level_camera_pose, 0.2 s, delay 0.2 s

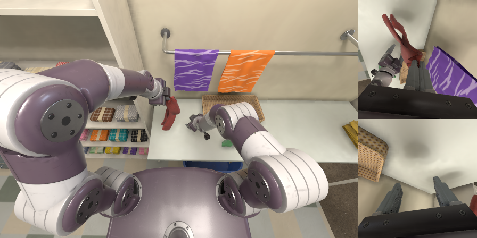R 82 745 458, -16 81 56, -74 28 -62, 69. L -56 485 424, 25 84 49, 0 -50 86, 4. Base. Head 0 57. Camera 879, 0 84 54, 100 0 0
R521686365484581556426528438069 L486621356525584549500450586004 B500500500 E500500

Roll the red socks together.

L486621356525584549500450586005
